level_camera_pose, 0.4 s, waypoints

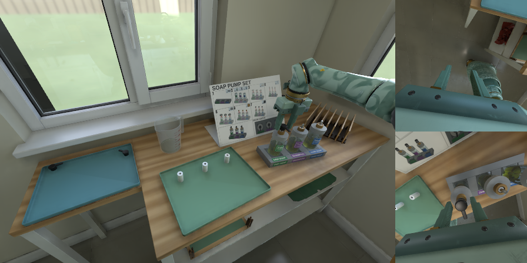R 342 375 532, -1 100 1, 98 0 18, 42. L -496 327 34, -1 100 0, 91 1 40, 46. Base. Head -24 37. Camera 553, 0 60 80, 100 0 0
R586594383499600501598500518042 L376582259499600500591501540046 B500500500 E500500

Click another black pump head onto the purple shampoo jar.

R586593383499600501598500518042
